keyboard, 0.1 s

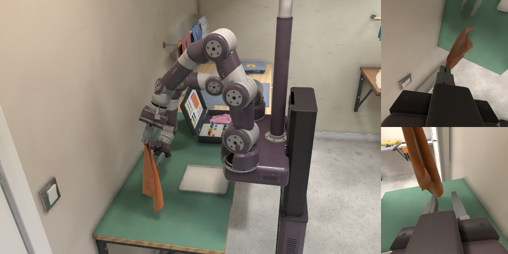R -225 867 1278, -35 35 -87, -94 -11 33, 36. L -209 641 1126, -42 90 -9, 90 41 -13, 2. Base. Camera 1040, -3 47 88, 100 6 0

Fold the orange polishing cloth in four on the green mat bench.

R> d12 w1 k3 q2 l1 L> z3
